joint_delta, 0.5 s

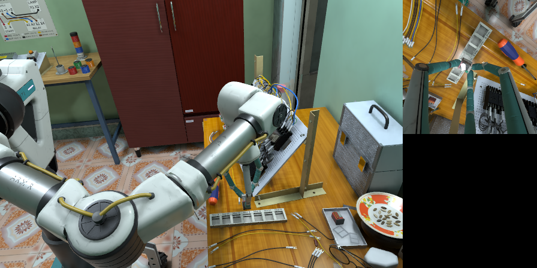R joints 82 32 -69 79 -107 100 131, 632 -125 83, 2 -2 -100, -3 100 -2, 19, tips 0 -30 200, 7 5 199, -7 5 199. Torso joints 263. Base. Camera 563 -655 672, -4 82 -57, 99 -2 -11

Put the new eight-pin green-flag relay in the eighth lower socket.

R550454439683414527461485t500515497i493492497m507492497
